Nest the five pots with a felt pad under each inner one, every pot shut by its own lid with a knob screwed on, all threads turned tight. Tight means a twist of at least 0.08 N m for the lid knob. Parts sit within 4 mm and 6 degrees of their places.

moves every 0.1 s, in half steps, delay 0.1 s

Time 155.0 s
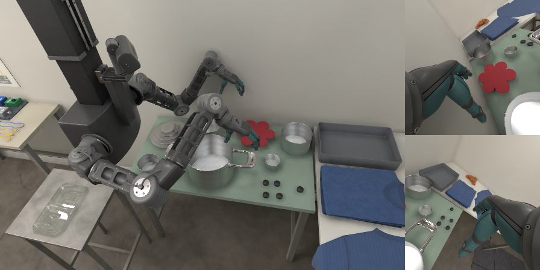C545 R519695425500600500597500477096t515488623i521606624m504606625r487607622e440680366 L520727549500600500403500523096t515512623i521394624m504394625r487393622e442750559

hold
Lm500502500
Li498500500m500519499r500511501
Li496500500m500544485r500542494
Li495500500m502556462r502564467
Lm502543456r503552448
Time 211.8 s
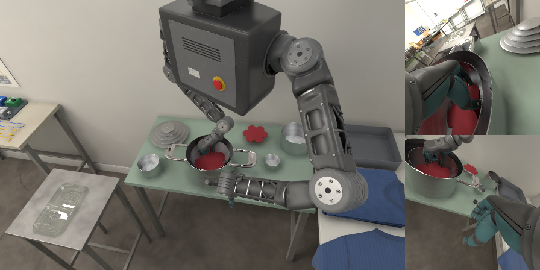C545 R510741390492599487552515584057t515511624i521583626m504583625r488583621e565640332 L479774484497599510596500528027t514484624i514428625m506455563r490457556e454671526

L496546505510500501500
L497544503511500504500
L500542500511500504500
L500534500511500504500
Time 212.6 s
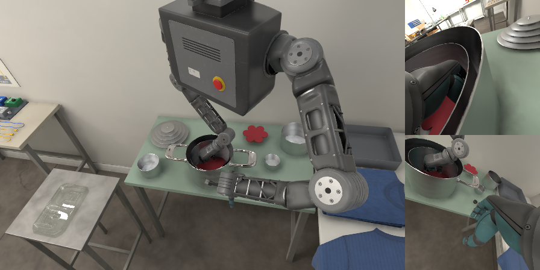C545 R510741390492599487552515584057t515511624i521583626m504583625r488583621e565640332 L478786486494597522596499528029t515485624i515427626m506455563r490457556e461676517

Lt499505500i499495500
Lt500505500i500492500m500501505r500502504
Lt501501500m500502507r500503506
Lt501498500i501497500m500502508r500502508
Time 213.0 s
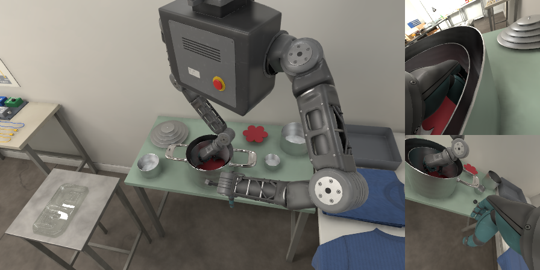C545 R510741390492599487552515584057t515511624i521583626m504583625r488583621e565640332 L478786486494597522596499528037t514490624i514420626m506457567r490459559e461676517

L500496500m500500506
L500478500494500500500m500499504r500500504
L500454500486500498500m500499503
L500436500485500495500
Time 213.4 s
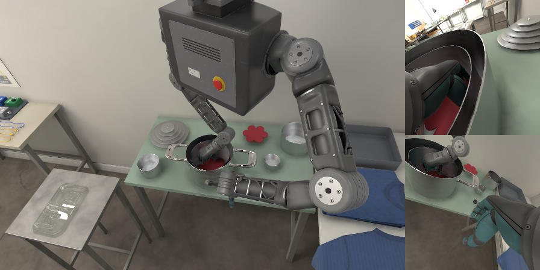C545 R510741390492599487552515584057t515511624i521583626m504583625r488583621e565639332 L478782485495598518596500528034t515487624i515419626m506456573r490460565e458674520

L501426498485500495500r500500501
L502412494489500496500
L502400494
L502394494496500501500
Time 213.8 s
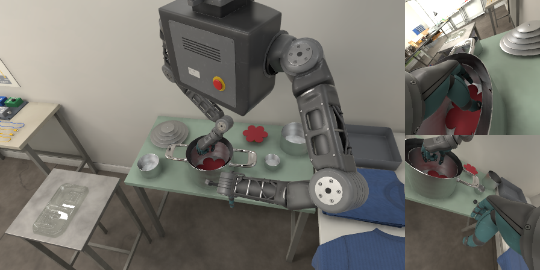C545 R510741390492599487552515584057t515511624i521583626m504583625r488583621e565639332 L479765484498599510596499528034t515487624i515420626m506456574r490460566e450668529

L502396494
L501412496
L499436496500500500500
L501466496
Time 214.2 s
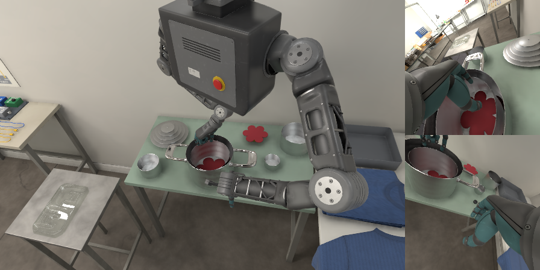C545 R510741390492599487552515584057t515511624i521583626m504583625r488583621e565640332 L479747482498600509596500528034t515487624i515420626m506456574r490460566e446663535

hold
hold
hold
hold
L499478502
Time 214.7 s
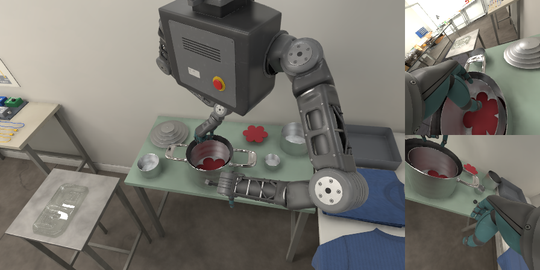C545 R510741390492599487552515584057t515511624i521583626m504583625r488583621e565640332 L479746482498600509596500528034t515487624i515420626m506456574r490460566e446663535

L499460502
L499466502
hold
hold
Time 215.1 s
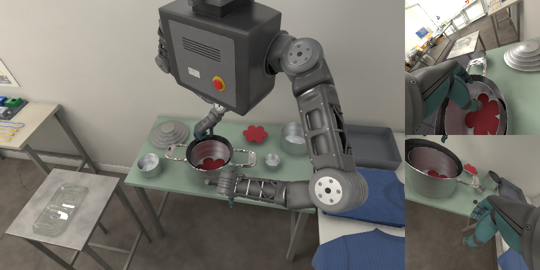C545 R510741390492599487552515584057t515511624i521583626m504583625r488583621e565640332 L479740482498600509596500528034t515487624i515420626m506456574r490460566e445661536

hold
hold
Lt500503500i500496500m500500504r500500501
Lt500510501i502488501m499495523r500502513
Lt500519500i504480500m498472544r498488540
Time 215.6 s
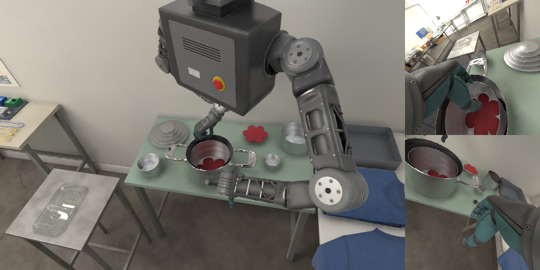C545 R510741390492599487552515584057t515511624i521583626m504583625r488583621e565640332 L479740482498600509596500528039t515490625i515415626m506457581r490461569e445661536

Lt500521499i506480499m498448545r497459553
Lt500516498i504487498m498448528r496433540
Lm500467509r499449517
Lm500482500r501470501
